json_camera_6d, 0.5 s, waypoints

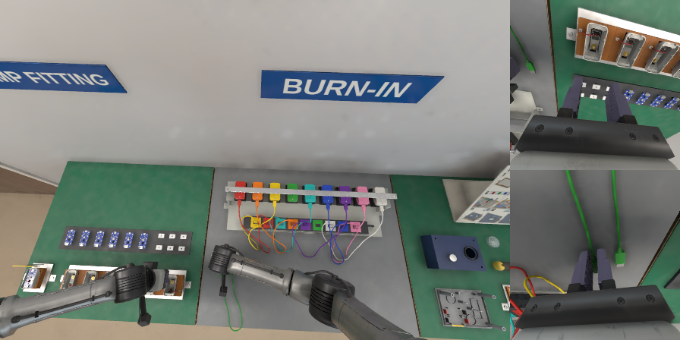R -103 343 848, -1 36 93, -99 15 -6, 11. L -316 349 718, 0 36 93, -100 -2 0, 38. Base. Head 0 69. Camera 942, 0 -36 -93
{"right": {"position": [-0.103, 0.343, 0.848], "rotation": [0.161, 0.922, -0.353, -0.987, 0.147, -0.064], "gripper": 0.011}, "left": {"position": [-0.316, 0.349, 0.718], "rotation": [-0.020, 0.934, -0.356, -1.000, -0.020, 0.005], "gripper": 0.038}, "base": [0.000, 0.000, 0.000], "head": [-0.001, 1.199]}

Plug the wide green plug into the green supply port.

{"right": {"position": [-0.066, 0.309, 0.772], "rotation": [0.160, 0.918, -0.362, -0.987, 0.150, -0.055], "gripper": 0.000}, "left": {"position": [-0.206, 0.331, 0.758], "rotation": [0.114, 0.941, -0.318, -0.993, 0.106, -0.043], "gripper": 0.038}, "base": [0.000, 0.000, 0.000], "head": [-0.002, 1.199]}
